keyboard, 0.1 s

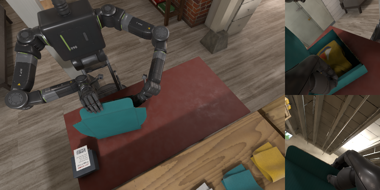R -233 627 274, 54 34 -77, 16 -94 -31, 0, tips 15 40 124, 21 55 126, 4 52 125, -12 52 121, -28 51 109. L -85 848 390, 0 100 1, 97 0 24, 0, tips 15 -41 124, 21 -51 125, 4 -50 125, -12 -51 122, -28 -53 110. Base. Camera 932, -4 88 48, 100 5 0

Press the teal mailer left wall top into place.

-
